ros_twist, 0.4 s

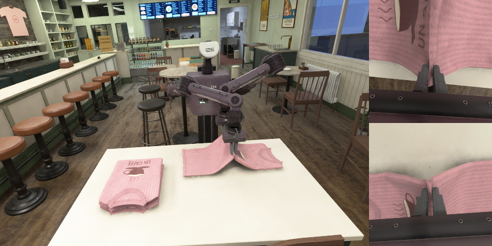R 502 113 123, 0 0 -100, 10 -100 0, 8. L 293 92 123, 0 0 -100, 10 -100 0, 8. Base. Camera 1468 -55 752, -91 -8 -42, -5 100 -7

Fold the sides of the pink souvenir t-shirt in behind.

right_twist: {linear: {x: -0.002, y: 0.000, z: 0.004}, angular: {x: 0.00, y: 0.00, z: 0.00}}
right_gripper: {position: 0.008}
left_twist: {linear: {x: 0.001, y: -0.001, z: 0.001}, angular: {x: 0.00, y: 0.00, z: 0.00}}
left_gripper: {position: 0.008}
cmd_vel: {linear: {x: 0.000, y: 0.000}, angular: {z: 0.000}}
